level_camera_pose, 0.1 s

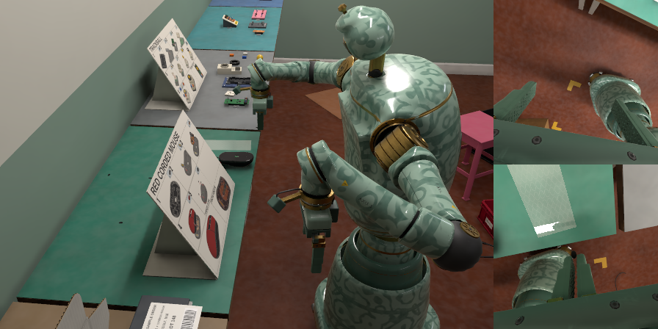R 44 832 1583, 2 100 4, 7 -4 100, 6. L 133 706 788, 0 100 0, -4 0 100, 110. Base. Camera 903, 0 53 85, 100 1 0
R511708646502600504507496600006 L533677447500600500496500600110 B500500500

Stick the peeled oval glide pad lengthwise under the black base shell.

R508708632503600503506496600006
